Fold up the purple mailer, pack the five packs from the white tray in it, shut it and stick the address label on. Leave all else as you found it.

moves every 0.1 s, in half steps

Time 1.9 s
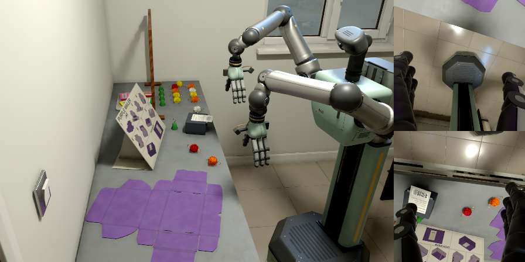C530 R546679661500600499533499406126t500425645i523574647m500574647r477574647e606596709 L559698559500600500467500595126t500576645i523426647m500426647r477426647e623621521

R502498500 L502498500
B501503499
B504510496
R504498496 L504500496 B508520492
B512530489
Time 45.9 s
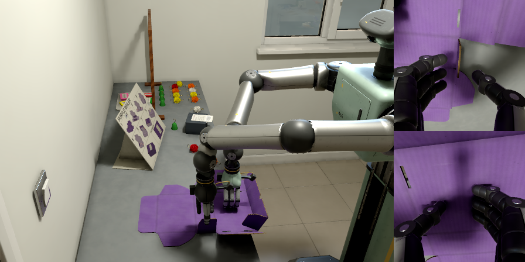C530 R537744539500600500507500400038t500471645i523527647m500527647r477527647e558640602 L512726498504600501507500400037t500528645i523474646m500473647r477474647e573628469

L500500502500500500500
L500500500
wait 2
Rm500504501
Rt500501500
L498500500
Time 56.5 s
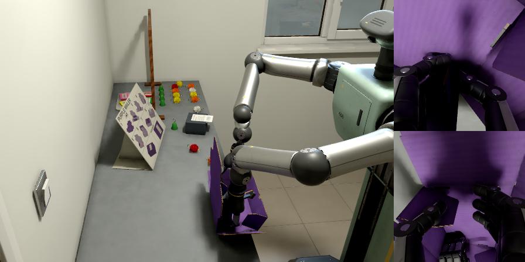C530 R537738557482595475598519504038t500471646i523528647m500527647r477528646e567631636 L533744505488599502546507412000t500499641i523479645m500485646r477481646e578640449

R495486574482496480500
R499476572488498484500
R505464571495498491500
R518456569
R552456555504500502500e557478558
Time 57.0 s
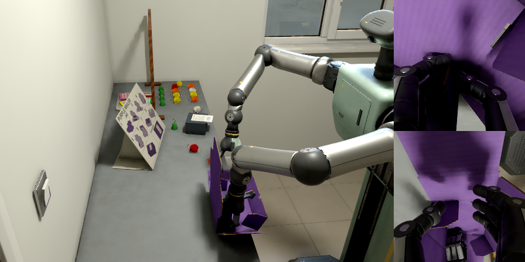C530 R539731576494594465599509505039t500471645i523528647m500527647r477528646e581628656 L533744505488599502546507412000t500499641i523479645m500485646r477481646e578640449

R584462539505502509500e567482561
R607472517506502513500
R613486498508502515500
R607510469508504515500
R591534449506504515500
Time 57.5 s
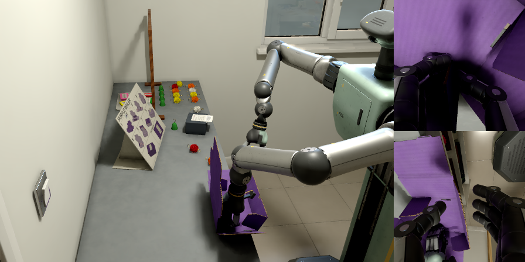C530 R566726579481594471598521503039t500471645i523528647m500527647r477528646e594628667 L533744505488599501546507412000t500499641i523479645m500485646r477481646e578640449

R554560458504502515500e463554473
R513576479500502512500e489568491
R474556497e500542496
R450526498500500500500e489512491
R437500486e476496479
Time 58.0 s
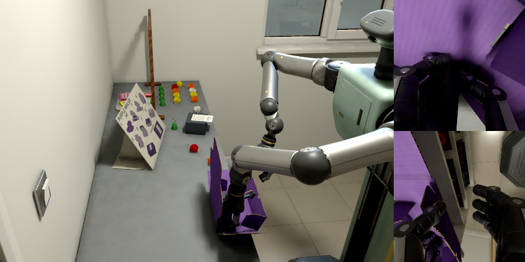C530 R568739574473592472596529502039t500471645i523528647m500527647r477528646e588638662 L533744505488599501546507412000t500499641i523479645m500485646r477482646e578640449

R435490472500500496500e462488469
R445488457e453490456
R457490442502500498500e443492440
R478492435509500493500e428486418
R492492435514500488500
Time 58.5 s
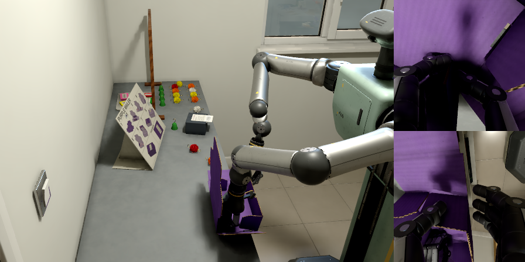C530 R555736562477594475597525503038t500471645i523528647m500527647r477528646e574636647 L533744505488599501546507412000t500499641i523479645m500485646r477482646e578640449

R499496458511500489500
hold
R502500500
Rt500500499
hold
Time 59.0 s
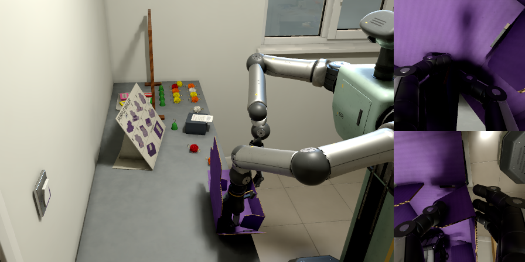C530 R556736557481596480598521504039t500471645i523528647m500527647r477528646e569634639 L533744505488599501546507412000t500499641i523479645m500485646r477481646e578640449

hold
R498502498
R497504496r500499501
R497504496
Rt500500501
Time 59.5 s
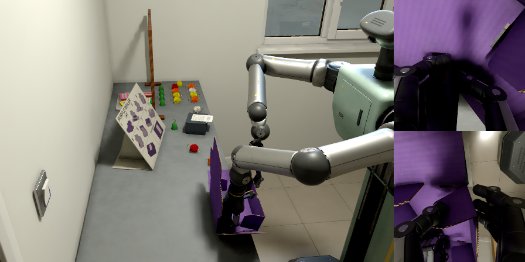C530 R555736557481596480598520504039t500471644i523528647m500528647r477529647e568635638 L533744505488599501546507412000t500499641i523479645m500485646r477481646e578640449

Rr500498500
hold
R499502496t500501501i500497500m500498500
R502500482506500503500t500505500i500494499m500495500
R506500468512500503500
R508502467514502502500t500501500i500494500m500498500
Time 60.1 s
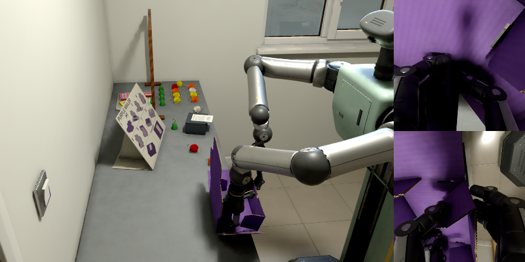C530 R556737553479597485597522505033t500474645i523524646m500525647r477527647e565634632 L533744505488599501546507412000t500499641i523479645m500485646r477481646e578640449

R508502471514502502500i500495500m500501500
R509502479512502501500i500495500
R508504483510502501500t500503499i500500499m500498499r500498499
R506504487510500501500t500508498i500500499m500495499r500496499
R505502491508500499500t500507498i500500499m500496499
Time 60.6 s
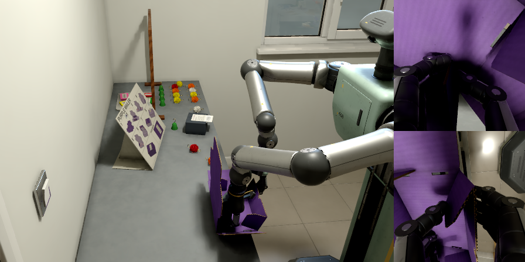C530 R558737549478597495597523506028t500476644i523521646m500523646r477525646e560634617 L533744505488599502546507412000t500499641i523479645m500485646r477481646e578640449

R503502492506500499500t500505499
R503502494506500501500i500498500m500498500
hold
R498500498t500502500i500498500r500499500
Rt500502500i500498500m500498500r500498500
Rt500503500
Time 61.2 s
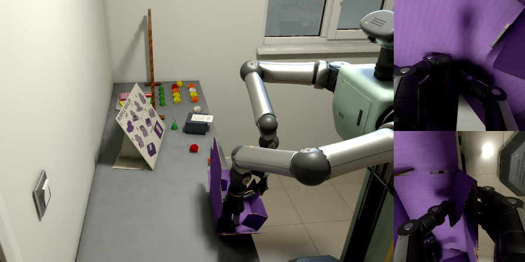C530 R558737548477597498597523507024t500480644i523520646m500521646r477523646e559634612 L533744505488599502546507412000t500499641i523479645m500485646r477481646e578640449

Rt500503499i500497499m500497499
Rt500504499i500496499m500497499r500498500
hold
Rt500505499i500495499m500496499r500497499
Rm500496499r500497499
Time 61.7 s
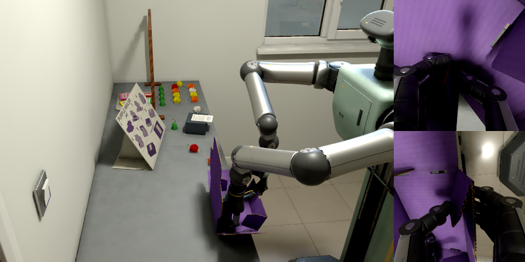C530 R558737548477597498597523507019t500482644i523518646m500519646r477521646e559634612 L533744505488599502546507412000t500499641i523479645m500485646r477481646e578640449

Rt500504499m500496499
Rt500504499i500496500m500496500r500497500
Rt500504499i500496499m500496500
Ri500495499r500497500
Rt500504499i500495499m500496499
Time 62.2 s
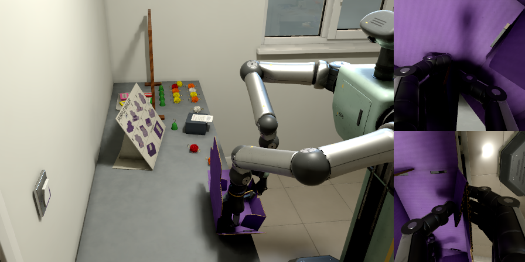C530 R558737548477597498597523507012t500486643i523515646m500516646r477518646e559634612 L533744505488599502546507412000t500499641i523479645m500485646r477481646e578640449

Rm500496499r500497499
Ri500496499m500496499
Rt500503499i500496499
Rr500498500
hold
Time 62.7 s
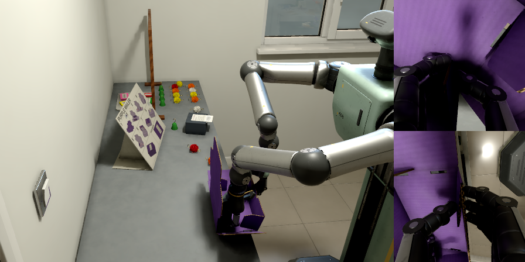C530 R558737548477597498597523507008t500488642i523513645m500514645r477515645e559634612 L533744505488599502546507412000t500499641i523479645m500485646r477481646e578640449

Rt500501501
Rt500501500
Rm500497500
Rt500502500i500497500
hold
Rr500498500
Rt500503499i500496499m500497499
hold
R500502500500500498500t500502499i500498499m500498499r500499499
R500502500500500496500t500499500i500501500m500501500r500501500
R500502500499500496500
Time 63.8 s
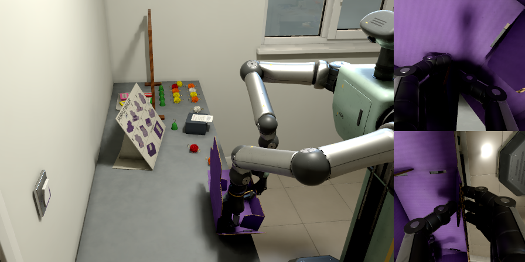C530 R559737548479598499597521507007t500488643i523512646m500513646r477514645e559634612 L533744505488599502546507412000t500499641i523479645m500485646r477481646e578640449

R500500502496500498500t500499500i500502500m500501500r500502500
R497500506494500499500t500498500m500501500r500502500
R491500509492500501500t500497500i500502500m500502500r500503500
R486500514490498501500t500492500i500506500m500506500r500506500
R486498516488498499500t500487501i500511500m500511500r500511501
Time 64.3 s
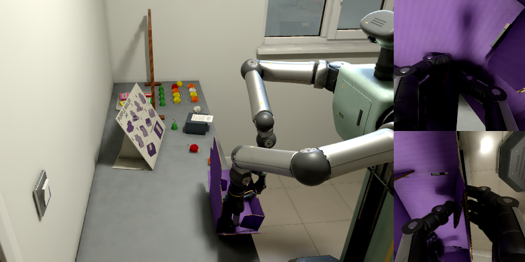C530 R558737549479598493598521506013t500485644i523515646m500516646r477518646e561635620 L533744505488599502546507412000t500499641i523479645m500484646r477481646e578640449

R487498521488498499500t500482500i500515499m500514499r500515500
R489498523490498499500t500483500m500513499r500512500
R491498527490500499500t500492500i500505500m500504500r500505500e523498557
R494496533488500500500t500498501i500501501m500501501e532496566
R497496538486498500500t500503501i500498501m500496501
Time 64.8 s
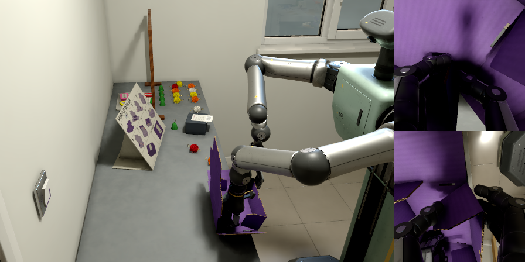C530 R555736556480596482598521505046t500467644i523530646m500531646r477533646e567634636 L533744505488599502546507412000t500499641i523479645m500485646r477481646e578640449

R499498542486498500500t500503500i500499500m500499500r500498500
R508502547488498499500t500507498i500498499m500497499r500496499
R518504551t500511497i500494499m500494499r500492499
R520500563498494498500
R515494576500488496500t500498502i500501501m500501501r500501501
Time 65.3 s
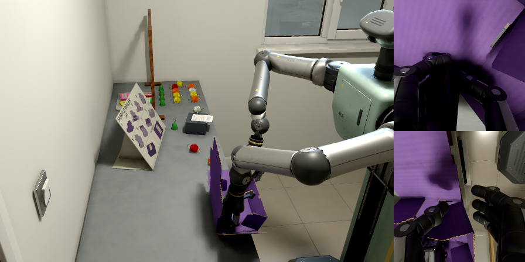C530 R558736570482595473598520506031t500477643i523525646m500526646r477527646e581636656 L533744505488599502546507412000t500499641i523479645m500485646r477481646e578640449

R510492580502470496500t500495502i500502501m500501501r500500501
R505494575502450500500t500493502i500503501m500502501r500501501e562484552
R497496558501436506500e548486536
R493498537500426512500e524492515
R491502525500420514500t500499500
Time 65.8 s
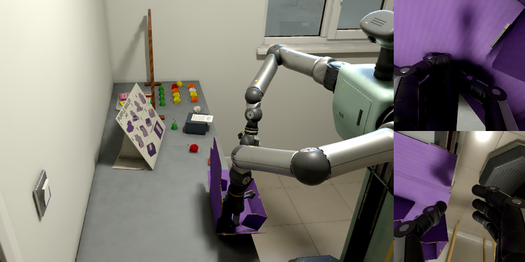C530 R559735588493595468583523550038t500471645i523527647m500527647r477527647e596632668 L533744505488599501546507412000t500499641i523479645m500485646r477481646e578640449

R489506521500420514500
R493514521500420516500
R499522520498418518500
R509544523495420522500
R519568525493424525500
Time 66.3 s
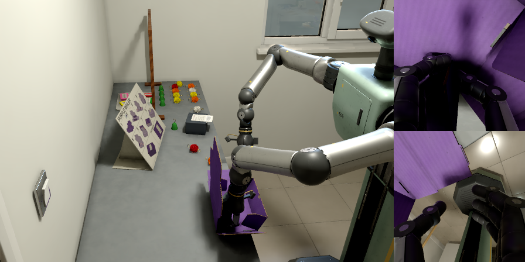C530 R559740594503593465522534591038t500471645i523527647m500527647r477527647e596633669 L533744505488599502546507412000t500499641i523479645m500485646r477481646e578640449

R509562507495442522500
R485534478497470512500
R470506464499488506500
R470490466
R478472479
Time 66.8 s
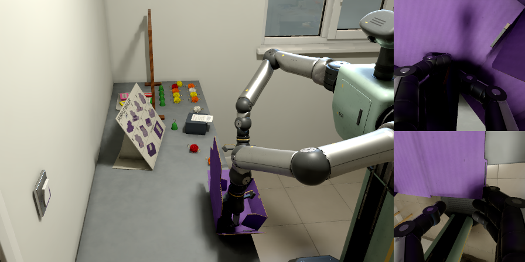C530 R556748590503593463491537592038t500471645i523527647m500527647r477527647e591636664 L533744505488599502546507412000t500499641i523479645m500485646r477481646e578640449

R489460491
R493448489
R493436479
R494432467
R497432459i500499499
